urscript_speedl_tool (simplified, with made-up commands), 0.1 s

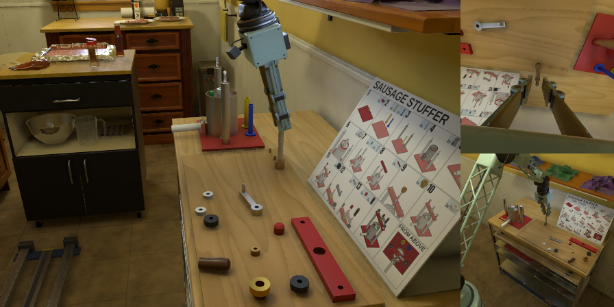R 127 360 1018, 27 96 5, -16 0 99, 30. Base. Camera 1378, 0 41 91, 100 1 0

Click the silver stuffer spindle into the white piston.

speedl(in_tool([0.000, 0.000, 0.000, 0.00, 0.00, 0.00]), a=5)
rq_move(212)
set_base([0.000, 0.000, 0.00])
